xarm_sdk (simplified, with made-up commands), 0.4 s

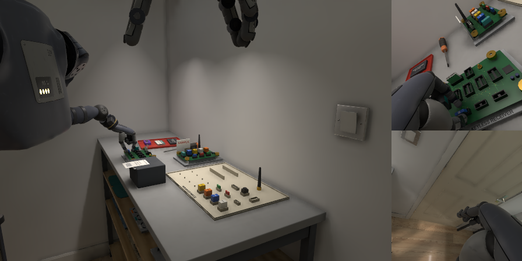R 400 -270 454, 0 0 -100, 100 0 0, 96, tips 15 -12 123, 21 106 124, 4 106 125, -13 107 122, -28 104 102. L 149 673 52, 7 4 -100, -88 -46 -8, 4, tips 15 -33 124, 16 -61 126, 6 -44 74, -10 -41 66, -21 -39 59. Base. Camera 390 -574 414, 6 97 -21, 100 -6 0
right.set_servo_cartesian([399.8, -269.7, 453.6, -180.0, 0.0, 90.0])
right.set_gripper_position(850)
right.move_thumb(15.0, -12.1, 123.1)
right.move_index(21.1, 105.6, 124.2)
right.move_middle(4.0, 106.3, 125.3)
right.move_ring(-12.5, 106.7, 121.6)
right.move_little(-28.1, 104.4, 102.2)
left.set_servo_cartesian([149.3, 673.3, 51.7, -175.6, 0.1, -62.2])
left.set_gripper_position(36)
left.move_thumb(15.1, -33.3, 124.2)
left.move_index(15.8, -60.9, 125.6)
left.move_middle(6.5, -43.7, 73.8)
left.move_ring(-9.6, -40.6, 66.0)
left.move_little(-21.4, -39.3, 59.2)
base.move(0.0, 0.0, 0.0)

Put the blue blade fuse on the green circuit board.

right.set_servo_cartesian([399.7, -269.7, 453.6, -180.0, 0.0, 90.0])
left.set_servo_cartesian([149.0, 673.8, 59.1, -175.6, 0.1, -62.2])
left.set_gripper_position(34)
left.move_thumb(14.5, -34.0, 124.1)
left.move_index(15.4, -60.8, 125.2)
left.move_middle(6.5, -43.8, 73.0)
left.move_ring(-9.6, -40.5, 65.6)
left.move_little(-21.2, -39.3, 59.2)
